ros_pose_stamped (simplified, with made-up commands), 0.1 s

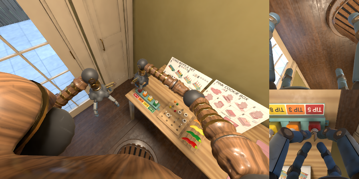R 676 133 137, 0 0 -100, 97 26 0, 27, tips 0 -23 179, 23 0 179, 0 23 179, -23 0 179. L 365 341 268, -1 0 -100, 0 -100 0, 195, tips 0 110 179, 110 0 179, 0 -110 179, -110 0 179. Base. Camera 105 24 935, 53 16 -83, 29 -96 0
right_pose: {position: {x: 0.6765, y: 0.1332, z: 0.1369}, orientation: {x: 0.610, y: 0.793, z: 0.002, w: 0.001}}
right_gripper: {position: 0.0272}
right_thumb: {thumb_x: 0.0000, thumb_y: -0.0234, thumb_z: 0.1788}
right_index: {index_x: 0.0231, index_y: -0.0001, index_z: 0.1788}
right_middle: {middle_x: -0.0004, middle_y: 0.0234, middle_z: 0.1788}
right_ring: {ring_x: -0.0228, ring_y: -0.0002, ring_z: 0.1791}
left_pose: {position: {x: 0.3651, y: 0.3407, z: 0.2680}, orientation: {x: 1.000, y: 0.000, z: -0.003, w: 0.002}}
left_gripper: {position: 0.1954}
left_thumb: {thumb_x: 0.0000, thumb_y: 0.1098, thumb_z: 0.1788}
left_index: {index_x: 0.1098, index_y: 0.0000, index_z: 0.1788}
left_middle: {middle_x: 0.0000, middle_y: -0.1098, middle_z: 0.1788}
left_ring: {ring_x: -0.1098, ring_y: 0.0000, ring_z: 0.1788}
base: {forward: 0.0000, left: 0.0000, turn_left: 0.000}

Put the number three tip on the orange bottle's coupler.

right_pose: {position: {x: 0.6742, y: 0.1177, z: 0.1579}, orientation: {x: 0.610, y: 0.793, z: 0.001, w: 0.000}}
right_gripper: {position: 0.0284}
right_thumb: {thumb_x: 0.0000, thumb_y: -0.0236, thumb_z: 0.1787}
right_index: {index_x: 0.0237, index_y: -0.0001, index_z: 0.1788}
right_middle: {middle_x: -0.0004, middle_y: 0.0245, middle_z: 0.1787}
right_ring: {ring_x: -0.0235, ring_y: -0.0002, ring_z: 0.1792}
left_pose: {position: {x: 0.3650, y: 0.3404, z: 0.2681}, orientation: {x: 1.000, y: 0.000, z: -0.002, w: 0.001}}
base: {forward: -0.0002, left: 0.0000, turn_left: 0.000}
